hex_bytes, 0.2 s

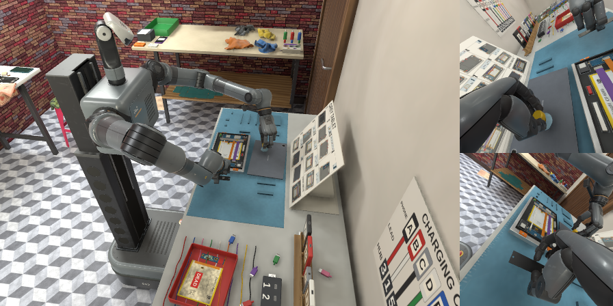R -56 904 886, 0 100 0, 33 0 94, 9, tips 17 28 108, 25 62 109, 6 45 63, -14 42 56. L 153 891 1093, 0 100 -5, -30 4 95, 14, tips 17 -29 124, 25 -59 125, 6 -58 125, -14 -43 56. Base. Camera 950, -1 65 76, 100 1 0

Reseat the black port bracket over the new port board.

820A1E7FD809804812FFF800800800800800800800800800800800800800800800800800800FFF800800800800800800800800800800800800800800800
